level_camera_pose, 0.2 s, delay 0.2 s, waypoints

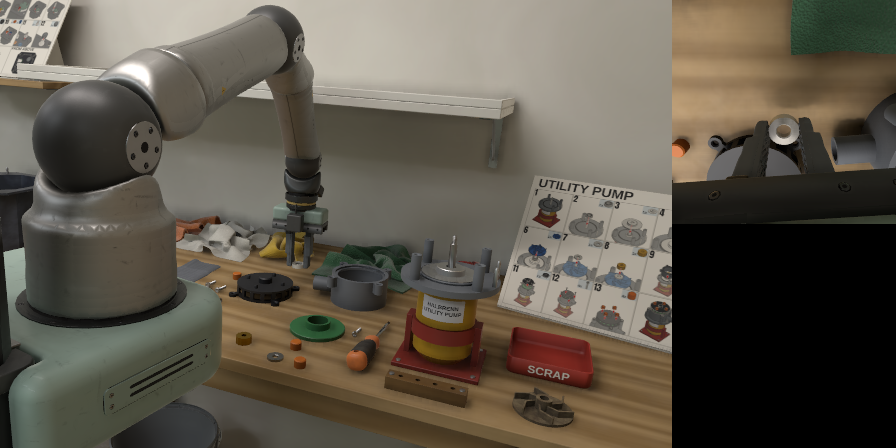R -56 396 1186, 0 100 0, 96 0 -27, 27. Base. Camera 448, 2 25 97, 100 -7 0
R486599546500600500596500473027 B500500500

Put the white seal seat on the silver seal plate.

R502584527500600500591500458000
